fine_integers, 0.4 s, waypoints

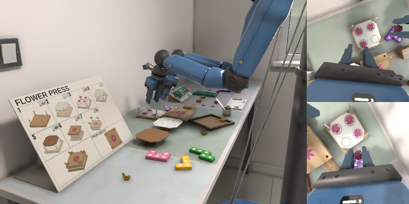R 533 -176 87, 38 16 -91, 75 -63 21, 26. L 552 -31 107, 29 -31 -91, -72 -69 0, 34. Base. Camera 300 1164 443, 19 -94 -27, -98 -20 -2
53285,-17594,8679,27308,13464,6499,2601,55227,-3103,10716,26763,-11443,5896,3407,0,0,0

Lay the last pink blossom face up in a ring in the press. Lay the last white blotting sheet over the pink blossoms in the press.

54200,-12220,7754,30695,8238,6864,2601,55296,-2276,11208,26868,-11248,5917,3407,2,-9,1
